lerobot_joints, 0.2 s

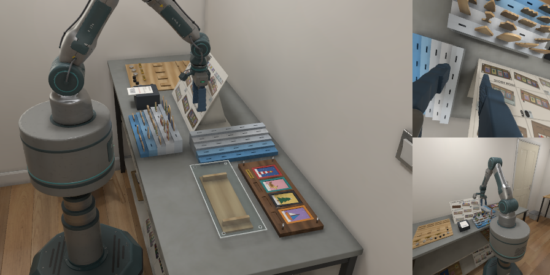R joints -3 26 112 9 43 -11, 521 55 166, -2 10 -99, -14 98 11, 61. Torso joints 194. Base. Camera 309 -1542 974, 13 84 -52, 99 -14 3
{"j1.pos": -3.4, "j2.pos": 26.0, "j3.pos": 112.2, "j4.pos": 8.9, "j5.pos": 42.5, "j6.pos": -11.4, "grip.pos": 68, "t1.pos": 194.4, "forward.pos": 0.0, "left.pos": 0.0, "turn_left.pos": 0.0}

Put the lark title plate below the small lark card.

{"j1.pos": -11.1, "j2.pos": 24.3, "j3.pos": 114.9, "j4.pos": 10.4, "j5.pos": 41.1, "j6.pos": -5.0, "grip.pos": 68, "t1.pos": 194.4, "forward.pos": 0.0, "left.pos": 0.0, "turn_left.pos": 0.0}
